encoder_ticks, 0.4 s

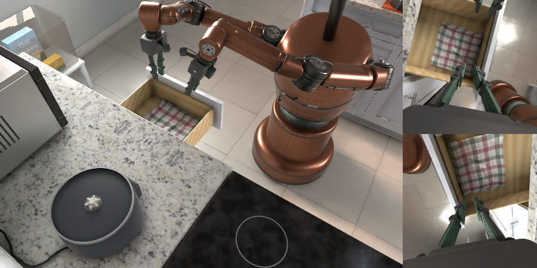R joints 97 95 -46 92 104 -115 -64, 625 -529 948, 3 0 -100, 100 -1 3, 24. L joints 136 1 -59 44 102 -88 -13, 625 -357 948, 3 -34 -94, -100 0 -3, 25. Torso joints 115. Camera 1342 188 1817, -50 -35 -79, -56 83 -1
3151,3130,1525,3089,3237,735,1323,24,3596,2054,1379,2552,3204,1044,1902,25,115

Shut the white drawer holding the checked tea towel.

3133,3182,1536,3158,3285,762,1400,0,3619,2058,1373,2551,3207,988,1898,25,115
